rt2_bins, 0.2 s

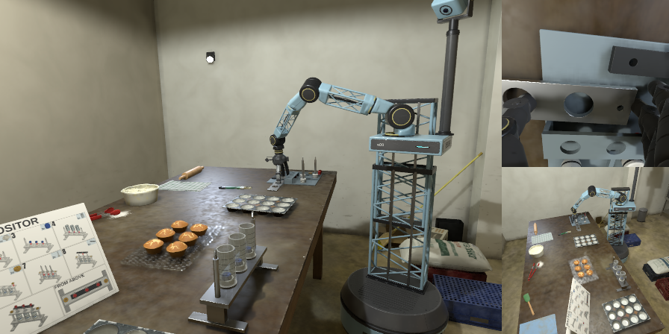R 89 -752 27, -8 4 -100, -93 -36 6, 133, tips 0 -81 176, 30 95 176, 0 76 179, -30 96 176. Base. Camera 1960 486 566, -76 -62 -20, -62 78 -3

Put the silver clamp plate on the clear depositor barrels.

0 129 127 132 128 128 128 57 128 128 128 128 128 128 128 128 128 128 128 128 128 128 128
